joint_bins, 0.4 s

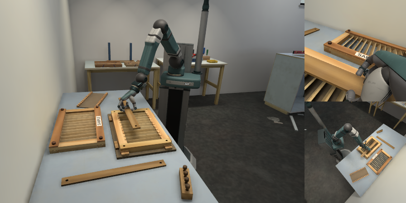R joints 27 37 119 -22 44, 580 -225 90, 42 25 -87, 49 -87 -1, 22, tips 17 21 107, 17 71 108, 6 45 63. Torso joints 681. Base. Camera 1656 117 617, -91 -17 -37, -20 98 5

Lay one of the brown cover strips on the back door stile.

128 126 130 127 128 18 128 128 128 128 128 128 128 128 128 128 187 127 121
